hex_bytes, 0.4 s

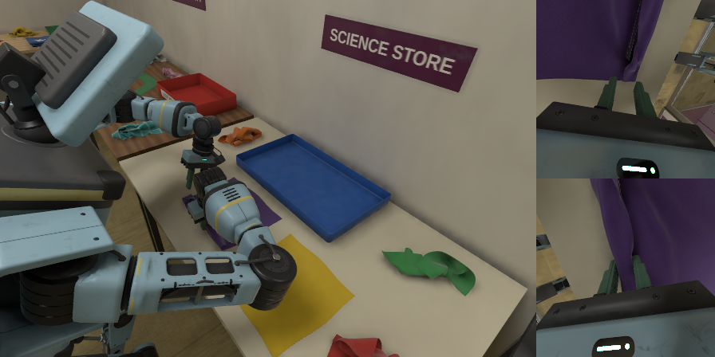R -172 696 656, -15 97 21, 80 0 60, 25. L -236 654 793, -27 93 -27, -75 -37 -54, 30. Base. Camera 714, 1 62 79, 100 -2 0

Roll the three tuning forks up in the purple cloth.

8088097DD87280E829D3989B88777399089681CA8A800800800
